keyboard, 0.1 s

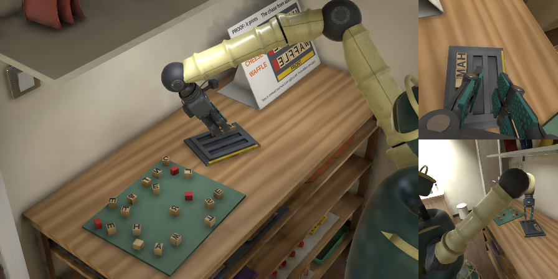R 35 1060 1493, 55 83 13, 23 0 -97, 26. Base. Camera 1150, 0 60 80, 100 0 0

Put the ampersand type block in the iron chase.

> a6 r1 s31 e9
